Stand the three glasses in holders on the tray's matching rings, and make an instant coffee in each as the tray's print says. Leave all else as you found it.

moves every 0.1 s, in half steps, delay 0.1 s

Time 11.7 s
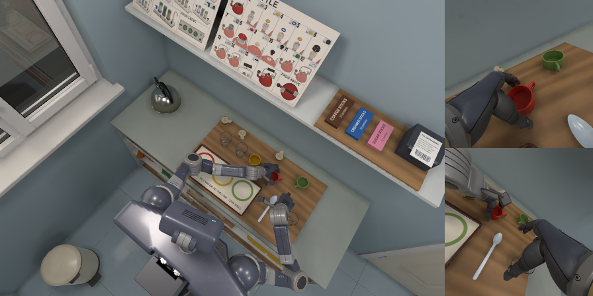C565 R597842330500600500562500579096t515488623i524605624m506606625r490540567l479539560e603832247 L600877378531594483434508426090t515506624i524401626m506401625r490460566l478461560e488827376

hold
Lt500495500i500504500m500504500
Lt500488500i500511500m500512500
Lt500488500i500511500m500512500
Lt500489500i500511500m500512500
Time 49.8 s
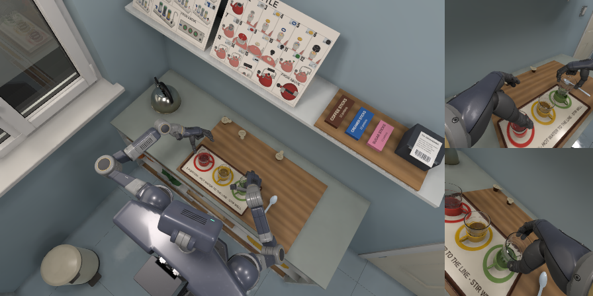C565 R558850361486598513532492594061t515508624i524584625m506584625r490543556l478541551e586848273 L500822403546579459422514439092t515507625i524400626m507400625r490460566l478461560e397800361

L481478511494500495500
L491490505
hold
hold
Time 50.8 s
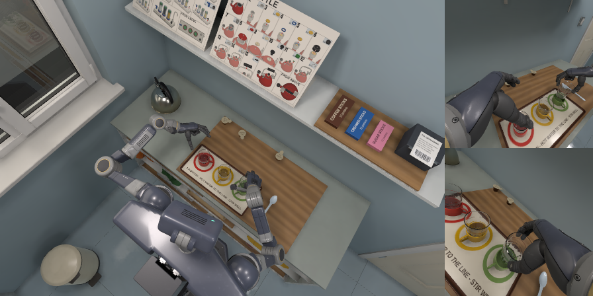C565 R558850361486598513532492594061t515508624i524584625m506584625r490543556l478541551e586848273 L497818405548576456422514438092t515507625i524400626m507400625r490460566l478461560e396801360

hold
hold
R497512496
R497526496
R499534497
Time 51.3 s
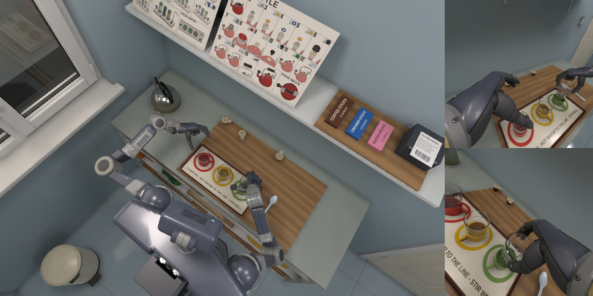C565 R558851361486598513532492594061t515508624i524584625m506584625r490543556l478541551e585849272 L497818405548576456422514438092t515507625i524400626m507400625r490460566l478461560e396801360

R500536496
R502534496
R501528498
R501522498e494506486
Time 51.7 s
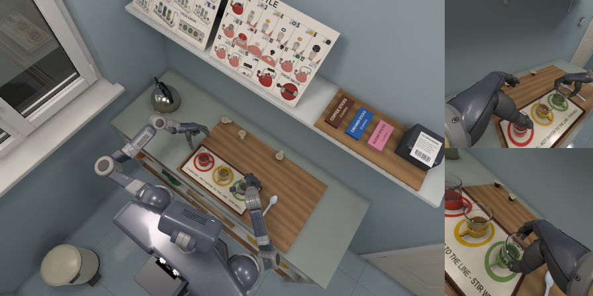C565 R558859361486598513532492594061t515508624i524584625m506584625r490543556l478541551e581853267 L497818405548576456422514438092t515507625i524400626m507400625r490460566l478461560e396801360

R499516497e496504489
Re498502495
R500500496t502519499
hold
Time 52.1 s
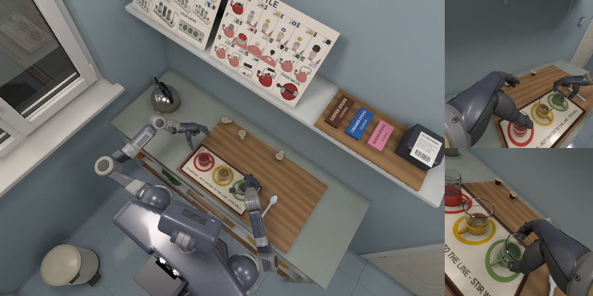C565 R558863361486598513532492594061t515508624i524584625m506584625r490543556l478541551e580854265 L497818405548576456422514438092t515507625i524400626m507400625r490460566l478461560e396801360

hold
R501500498t501514500i499492500m500494500 L507504499488490503500
Rt500505500i500497500m500498500 L513508502475478506500
Rt500499500i500501500m500501500 L518512504467470508500
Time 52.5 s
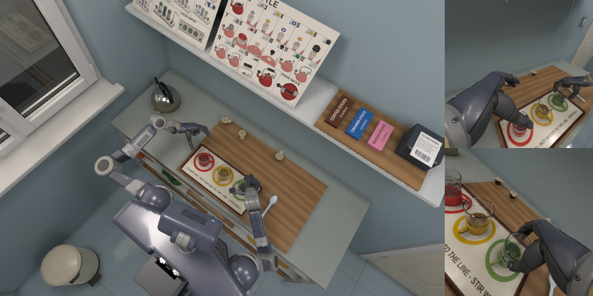C565 R558863361486598513532492594061t515508624i524584625m506584625r490543556l478541551e580854265 L498819405549574455424511435092t515507625i524400626m507400625r490460566l478461560e397800360

Rt500498500i500502500m500502500 L520514505462466510500
Rt500497500i500503500m500503500 L522514506460464509500e506450514
R500498496t500496500i500504500m500504500 L522514506460462509500
R502484496t500490500i500512500m500512500r500499502l500499504 L520514505459462511500
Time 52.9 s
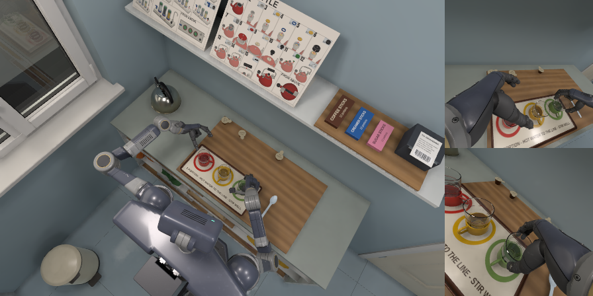C565 R558863361486598513532492594066t515505624i524586625m506586625r490543556l478541551e580854265 L502822407557564448443485419092t515507625i524400626m507400625r490460566l478461560e397792362

R504470500502502501500t500489500i500512500m500513500r500498506l500499503 L521514503459462511500
R519464511505512503500i500510500r500499504l501498506 L522514504459462511500
R538466523510522507500l500500503 L522514504459462511500e530446521
R556484536514532511500r500498504l500500503 L520514505459462511500e531450519
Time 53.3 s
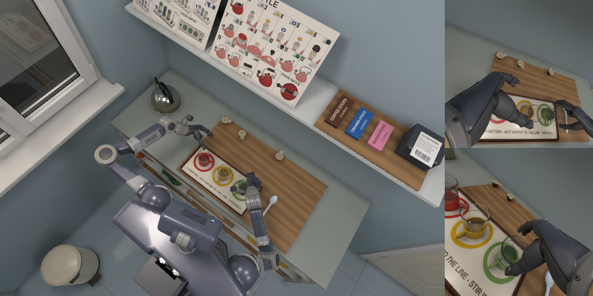C565 R560858362486598515536491593091t515494624i524599625m506599625r490541561l478540554e582852267 L507825408567552447470454416092t515507625i524400626m507400625r490460566l478461560e401781366

R569506545520540514500l500500502 L521514503460462509500e529478523
R574518549522546515500 L521514503460462509500e524496523
R576522550522548515500r500500502 L521514503459462511500e526496524
R576524550522546515500l501500501 L521514503459462511500e531504528
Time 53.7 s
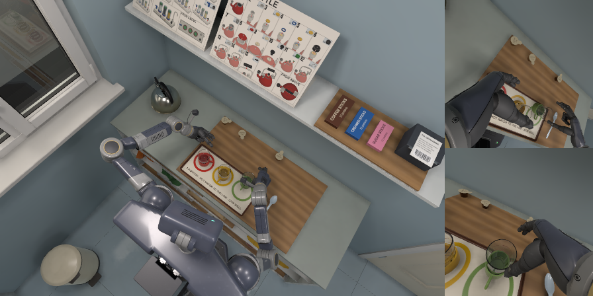C565 R574857373483593533562485577093t515492624i524600625m506600625r490539564l478540558e580854268 L512828410578542454497428430092t515507625i524400626m507400625r490460566l478461560e407775370

R576524550522546515500r500501501 L522514504459462511500e531506528
R575524552522548515500t500501500r500501501 L523514502457462510500e528506525
R575522552522548515500l500499501 L521512502460462509500e530512526
R573522551520546514500 L520510501464466509500
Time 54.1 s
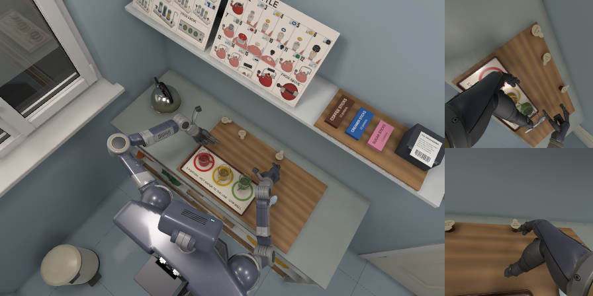C565 R591863386487584552587484547093t515493624i524600625m506600625r490540566l479540559e577854273 L517831412587536465521411460092t515507625i524400626m507400625r490460566l478461560e413776376

R571520550521544512500 L515508501470470508500e528508520
R563518544519540511500 L512506499477478507500e517518515
R553514537517536511500 L510504498483486503500
R541510526512528508500 L505502498490492502500
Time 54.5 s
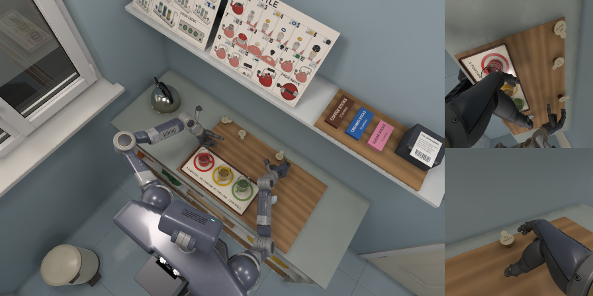C565 R607867397499575566598490514092t515494624i524600625m506600625r490540566l479539560e576851283 L521834413591535477533406488092t515507625i524400626m507400625r490460566l478461560e418778380

R527506518508518506500
R514502507505510503500
R504498500
hold
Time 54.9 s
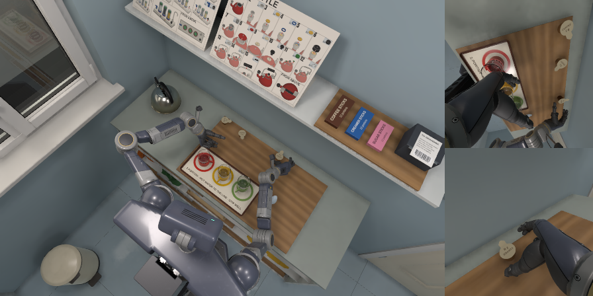C565 R614869402506570571600494498092t515494624i524600625m506600625r490540566l479539560e575847289 L522834413591534479534406494092t515507625i524400626m507400625r490460566l478461560e419779380

hold
hold
Lt500501500i499499500m499506500
Lt500502499i496497499m498528493
Lt500504499i493496499m499550472
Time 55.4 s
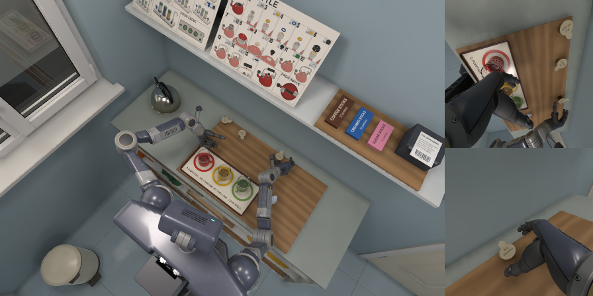C565 R614869402506570571600494498092t515494624i524600625m506600625r490540566l479539560e575847289 L522834413591534479534406493091t515507624i523399626m506403625r490460566l478461560e419779380

Lt500504499i493496499m500547457
Lm503527461
hold
Lm500502493
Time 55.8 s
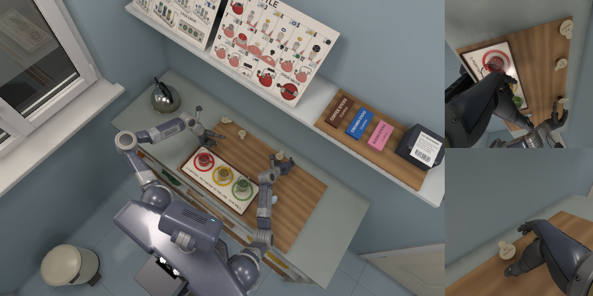C565 R614869402506570571600494498092t515494624i524600625m506600625r490540566l479539560e575847289 L522834413591534479534406493071t515511623i516395624m506455582r490460566l478461560e419779380

Lm500501495
R501500498t500505500i500496500m500496500 Lm500500496
R501506503t500512500i500488500m500488500
R498512508t500512500i500488500m500488500
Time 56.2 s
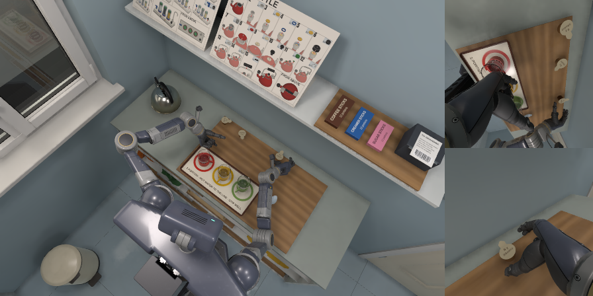C565 R614869403506570571600494498087t515496624i524598626m506598625r490540566l479539560e575847289 L522834413591534479534406493070t515512623i516396624m506456575r490460566l478461560e419779380

R497516514t500511500i500489500m500488500
R498518517t500504500i499498500m500498500
R498520517t500503500i500498500m500497500
R499522515t500504500i500498500m500498500
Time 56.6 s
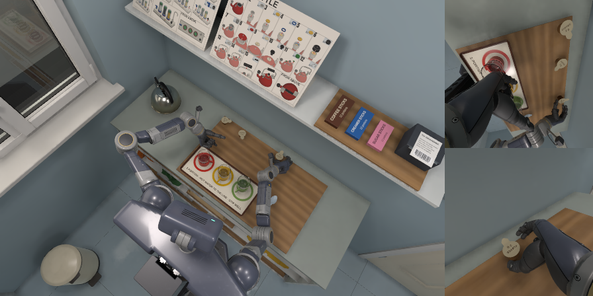C565 R614874407506570571600494498064t515508625i524587626m506587625r490540566l479539560e574846292 L522834413591534479534406493071t515512623i516396624m506456575r490460566l478461560e419779380

R498518513t500511500i500494500m500494500r500500497l500501498
R497514510t500502500i500499500m500499500r499500500l501500500
R499512506t500497500
R501510503i500502500r500500501l500500501
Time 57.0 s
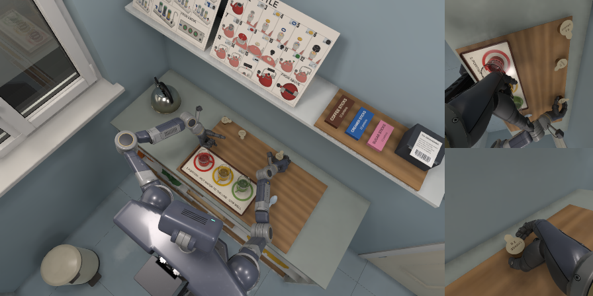C565 R613878410506570571600494498054t515514625i524583626m506583625r490540565l479539559e573844296 L522834413591534479534406493071t515512623i516396624m506456575r490460566l478461560e419778380

R500504500
Rt500499500
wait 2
Rt500509500i500492500m500492500
Rt500512500i500488500m500488500
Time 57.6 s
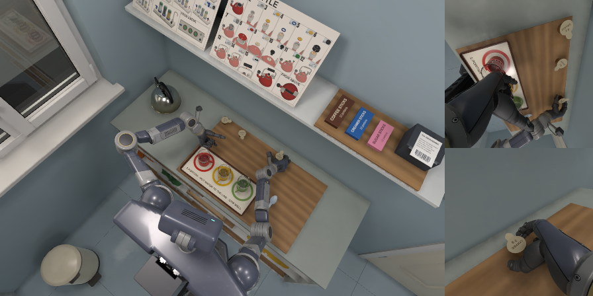C565 R613879411506570571600494498060t515509625i524585626m506584625r490540566l478539559e573843297 L522834413591534479534406493071t515512623i516396624m506456575r490460566l478461560e419778380

Rt500511500i500488500m500488500
Rt500510500i500487500m500488500
Rt500510500i500488500m500488500
Rt500502499i500498499m500500499
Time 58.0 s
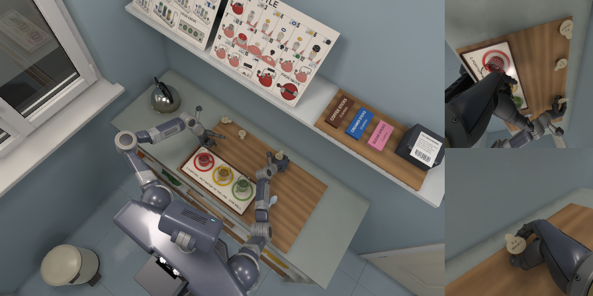C565 R613879411506570571600494498036t515520625i524572626m506571625r490540566l478539559e573843297 L522834413591534479534406493071t515512623i516396624m506456575r490460566l478461560e419778380

Rt501515496i499491497m500493497r500500498l501500498
Rt502526493i498486496m500488495r500500497
Rt502527493l501500497
Ri498486497r500500497
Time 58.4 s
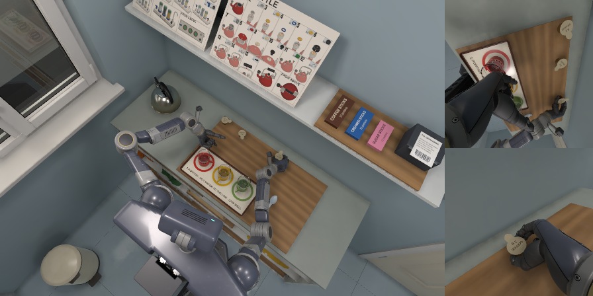C565 R613879411506570571600494498032t515522624i524569625m506568625r490540564l479539558e573843297 L522834413591534479534406493071t515512623i516396624m506456575r490460566l478461560e419779380

Rr500500497l501500498
Rl501500498
Rr500500497l500500498
R498484495500498500500 L512500490500502496500t500492501i499508501
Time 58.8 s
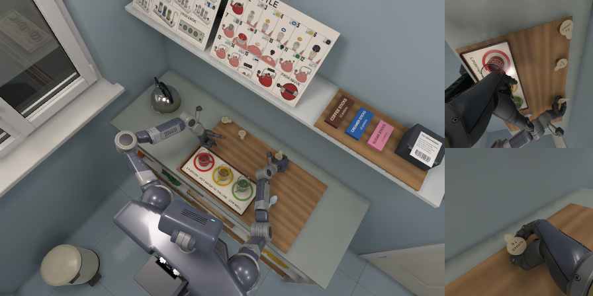C565 R613879411506570571600494498031t514522624i524568626m506568625r490540561l479539555e573843297 L522834413591534479534406493071t515512623i516396624m506456575r490460566l478461560e419779380

R495456491500494500500r500501497l500500498e516498490 L534506481498508490500t500489501i499512501
R483436481500484500500 L557514470496512485500t500487501i500512501
R462432464500468500500 L576518459494516479500t500488500i500506499
R446440451499454502500r499501498l500501499 L583520453493518477500t500488500i500507499
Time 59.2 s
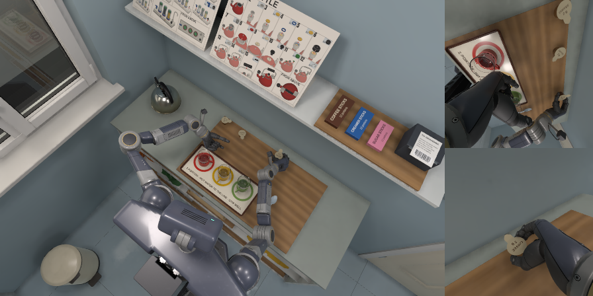C565 R610869408499571571600494507031t514522624i524568626m506568625r490541558l479539553e575844293 L531836408592525471525403494052t515500624i515409626m506456575r490460566l478461560e421784383

R438448445500448500500 L583520453493518477500t500488500i500509500e549558524
R433452445500446500500e523518435 L576518457493516479500t500488500i500510500e553554519
R433454445500444500500r500502499l500501499e524502441 L566516465494514481500t500489500i500511500e549552513
R433454445502444501500e524496450 L552512472496512485500t500491500i500511500
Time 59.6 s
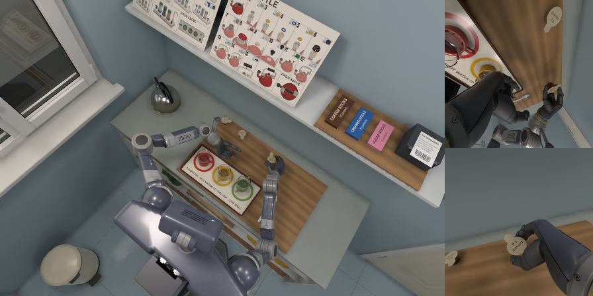C565 R595857396473571565589494544031t514522624i524568626m506568625r490542556l478540552e579851278 L549840398590508458507400497032t515485624i515419626m506456575r490460566l478461560e431797388

R432460447501446503500 L538510476496508489500t500491500i500512500
R439460452499450502500 L525504485498504495500t500492500i500506500
R445464458500456500500 L510502494499502497500t500497500i500506500
R457472466500464500500 Lt500497500
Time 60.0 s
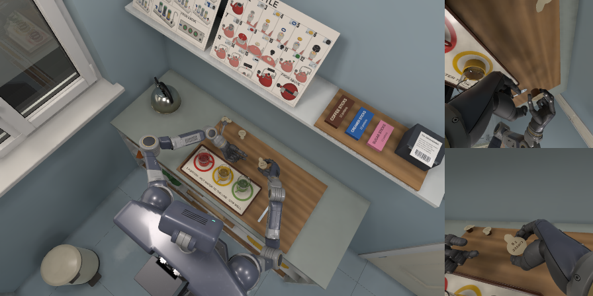C565 R580849385450571550566494575031t514522624i524568626m506568625r490543556l478541551e584851269 L556842394588500453500400499016t515475625i515431626m506456574r490460566l478461560e438804389

R468480474499472502500 Lt500497499i500507499m500500499l500500499
R481486484499484502500 Lt500498500i500501500m500500499
R493492492500494500500 Lm501500500
Li500498500m500500501l501500500
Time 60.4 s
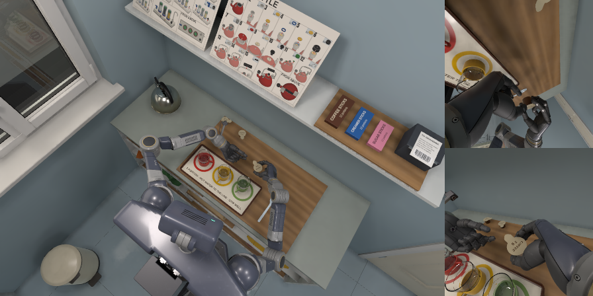C565 R574845380442571541552494585031t514522624i524568626m506568625r490543556l478541551e586849267 L556842394588500453500400499012t515473624i515435626m506456574r490460566l478461559e438805389

hold
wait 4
L498498499
hold
L499498497
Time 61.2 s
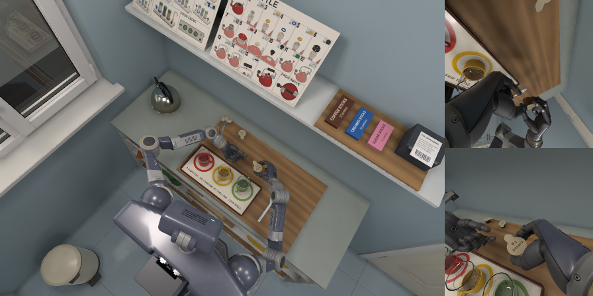C565 R574845380442571541552494585031t514522624i524568626m506568625r490543556l478541551e587849267 L556842395588500453500400499013t515473625i515434625m506456575r490459566l479461559e438805389

hold
L502498496t500497500i500503500
L510498489t500494499i500505499m500500499
L519496483t500497500i500503500
R499500497 L529496476t500494499i500505499
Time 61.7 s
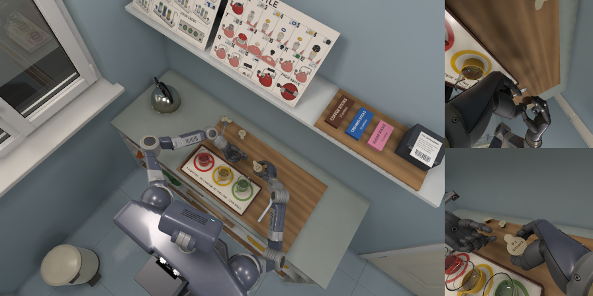C565 R574845380442571541552494585031t514522624i524568626m506568625r490543556l478541551e587849267 L558842393588500453500400499007t515469624i516437625m506456574r490459566l479461559e439804389

L535496475t500501500i500499500
L532496475m500500501
L526498479499500502500
L520498485
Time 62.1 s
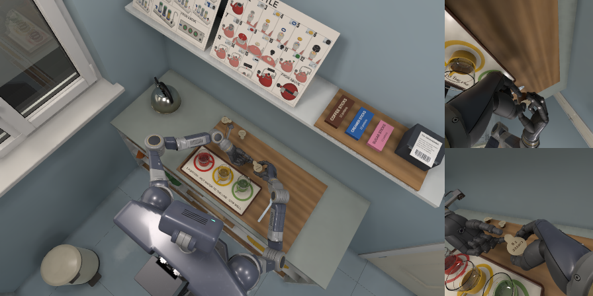C565 R574845380442571541552494585031t514522624i524568626m506568625r490543556l478541551e586849267 L565841388588500453500400500007t515469624i516437625m506456574r490459566l479461559e444804390

L513498491e516494503
L507498495e508494502
hold
hold
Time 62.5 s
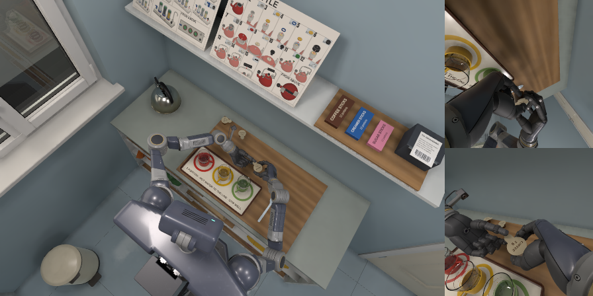C565 R574845380442571541552494585031t514522624i524568626m506568625r490543556l478541551e586849267 L568841387588500453500400500008t515470624i516437625m506456575r490459566l479461559e447803391

hold
Lt500496500i500503500
hold
Lt500496500
Lt500496500i500503500
Li500503500
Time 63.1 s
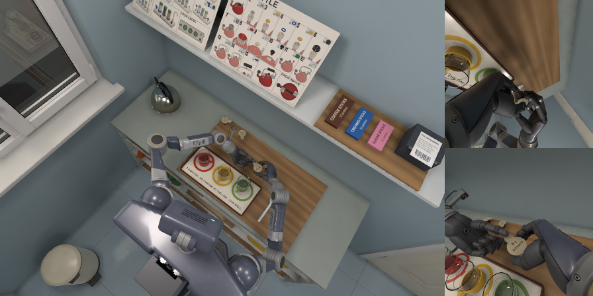C565 R574845380442571541552494585031t514522624i524568626m506568625r490543556l478541551e586849267 L568841387588500453500400500003t515466624i516439625m506456575r490459566l479461559e447803391

Lt500496500i500503500
Lt500496500i500504500
Lt500496500
Lt500496500i501504500
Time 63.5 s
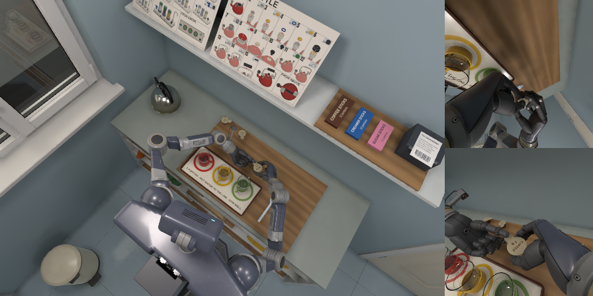C565 R574845380442571541552494585031t514522624i524568626m506568625r490543556l478541551e586849267 L568841387588500453500400500000t515462624i516443625m506456575r490459566l479461559e447803391

Lt500496500i501504500
Lt500496500i501504500
Lt499495500i500505500
Lt499494500i500506499
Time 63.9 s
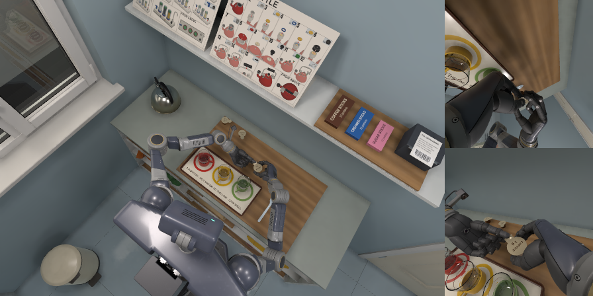C565 R574845380442571541552494585031t514522624i524568626m506568625r490543556l478541551e586849267 L568841387588500453500400500000t515459625i517445626m506456575r490459566l479461559e447803391

Lt500493499i501507498
Lt501491497i502509497m500500499
Lt502479492i504522491m500500497r500500498l500499498
Lt503469487i506531485r500500497l500500497
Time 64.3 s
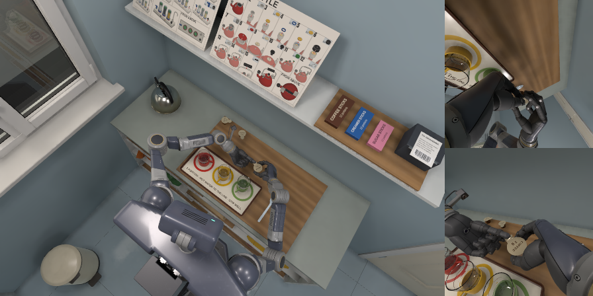C565 R574845380442571541552494585031t514522624i524568626m506568625r490543556l478541551e586849267 L568841387588500453500400500000t515458626i516445626m506456575r490459566l479461559e447803391

Lt503466485i506533483m500500497
Lm500500497r500500497l501500498
L499498497m500500497r500500497l501499498
L499494497m500500497l501499498
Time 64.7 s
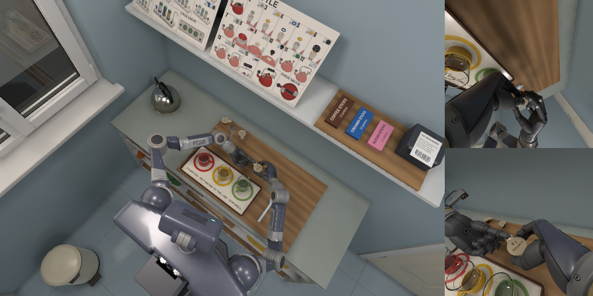C565 R574845380442571541552494585031t513522624i524568626m506568625r490543556l478541551e586849267 L568841387588500453500400500000t515457626i516446626m506456571r490460563l479461556e447803391

L499490497m500500497r500500497l500500498
L500488496m500500497l500500498
L501488494m500500497r500499497l500500498
L503488493m500500497l500499498
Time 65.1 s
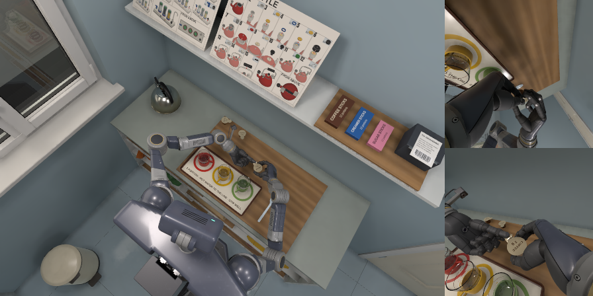C565 R574845380442571541552494585031t513522624i524568626m506568625r490543556l478541551e586849267 L568840387588501453501400500000t515457625i516446626m506456567r490460559l479460554e447802391

L503488493m500500497
L504488491m500499498r499499498l500499499
L505486489m500499498l500499499
L503486488
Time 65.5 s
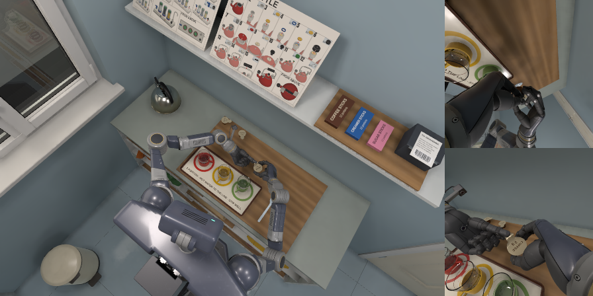C565 R574845380442571541552494585031t513522624i524568626m506568625r490543556l478541551e586849267 L568837386588501453501400500000t515457625i516446626m506456564r490459557l479459552e448801391

L503488488r500499499
L506488487
L507486486
L507482486r500499500
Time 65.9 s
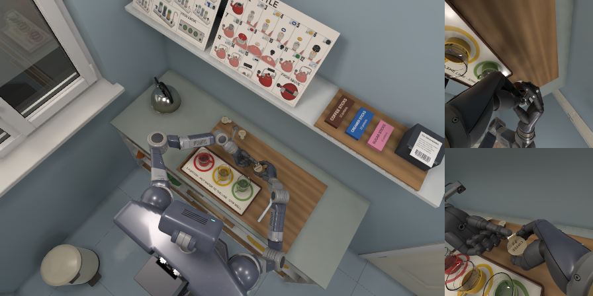C565 R574845380442571541552494585031t513522624i524568626m506568625r490543556l478541551e586849267 L570835383588500453501400500000t515457625i516446626m506455562r490458556l478458551e448799391

L508482484
L508480484
L508478484e510480503
L506476483
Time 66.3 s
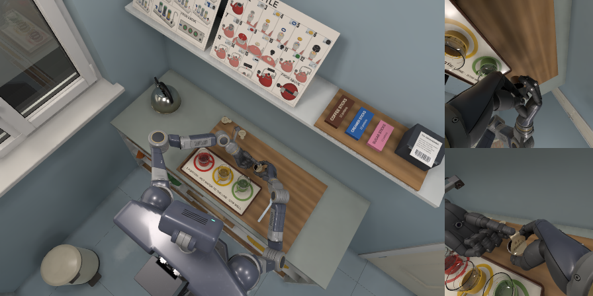C565 R574845380442571541552494585031t513522624i524568626m506568625r490543556l478541551e586849267 L572831380588501453501400500000t515457625i516446626m506455562r490457556l478458551e450796392

L504474487
L504472491
L494476499
L477482511
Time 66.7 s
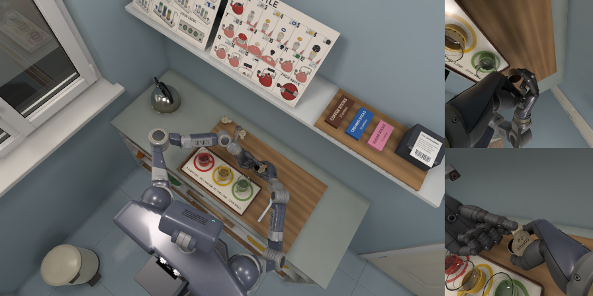C565 R574845380442571541552494585031t513522624i524568626m506568625r490543556l478541551e587849267 L573826378588501453501400500000t515457625i516446626m506455562r490457556l478458551e451792392

R498498499 L467486517
L464488520
L465490521
L466490519e473500496
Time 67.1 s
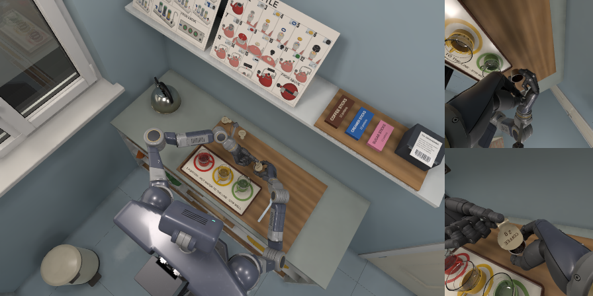C565 R574845380442571541552494585031t513522624i524568626m506568625r490543556l478541551e587849267 L567822382588501453501400500000t515457625i516446626m506455562r490457556l478458551e445792391

L475490515e479498497
L487494505e492498498
hold
hold
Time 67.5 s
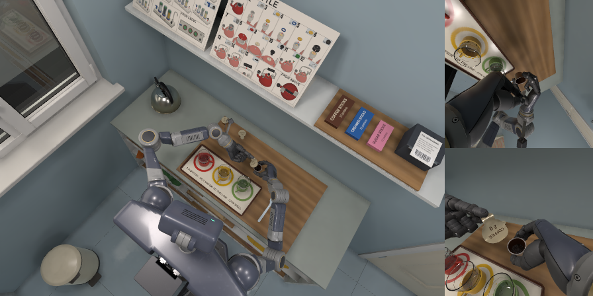C565 R574845380442571541552494585031t513522624i524568626m506568625r490543556l478541551e586849267 L562821385588500453500400500000t515457625i516446626m506455562r490457556l478458551e440791390

L502500496
hold
R497498496501498498500 L500502500
R493500492498496486500 L506520512506498510500
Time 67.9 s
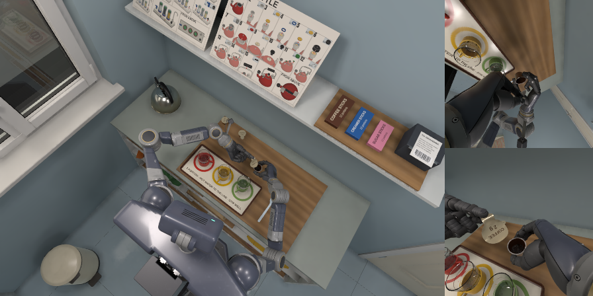C565 R574845380442571541552494585031t513522624i524568626m506568625r490543556l478541551e586849267 L562821385588500453501400500000t515457625i516446626m506455562r490457556l478458551e441791391

R488502488495494469500e517488502 L513544524512500521500
R483504481494492457500 L519562534517500533500
R480504477491490449500 L524576543521500539500e581466506
R477504478491488445500 L526582546522500542500e599470502
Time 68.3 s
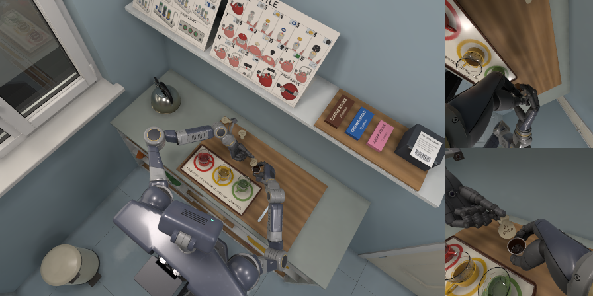C565 R572846377456582536546486588031t513522624i524568626m506568625r490543556l478541551e589847267 L564831390587517454515402492000t515457625i516446626m506455562r490457556l478458551e449787392

R476506477491488445500 L526584546524500543500
R476508477491488445500 L526584544524498543500
R474510476491488445500 L524586543523498540500
R474510476491488445500 L518588540520498536500
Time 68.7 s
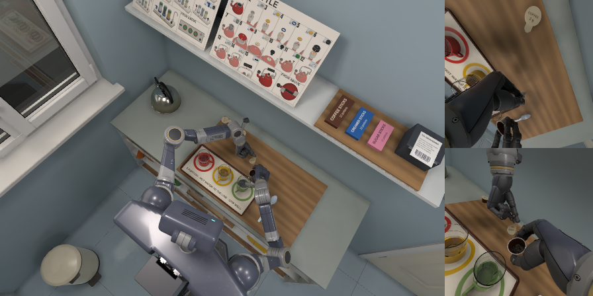C565 R568848372492596527530476592031t513522624i524568626m506568625r490543556l478541551e592844270 L570851401576551459545414476000t515457625i516446626m506455562r490457556l478458551e471784391

R475510479491488445500e513478524 L510588534515498529500e590538470
R476510481493488446500e513474528 L490576524510500516500
R477508484491488445500 L473560518
R478506490491488445500 L465540517
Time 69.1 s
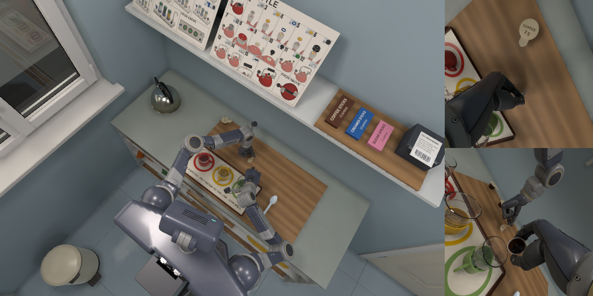C565 R565851368531592523510473596031t513522624i524568626m506568625r490543556l478541551e594839276 L572871409563570466562429467000t515457625i516446626m506455562r490457556l478458551e488791386

R481506498491488445500 L470522512
R483506498491488445500 L484508506
R483506498491488445500
R484506497493490446500e490470548 L499498497
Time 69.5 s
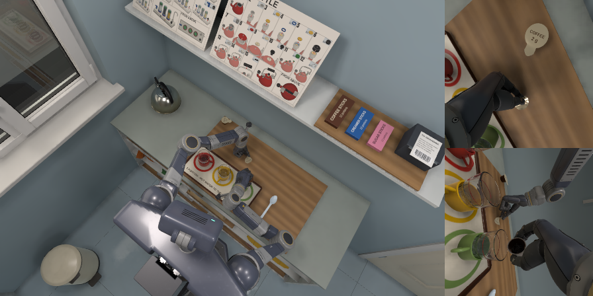C565 R562851367565573522490480597031t513522624i524568626m506568625r490543556l478541551e594833285 L566877413563570467562429467000t515457625i516446626m506455562r490457556l478458551e484794387

R482504496493490446500e487468549
R482504496491488445500
R482504496491488445500
R485504495492490452500
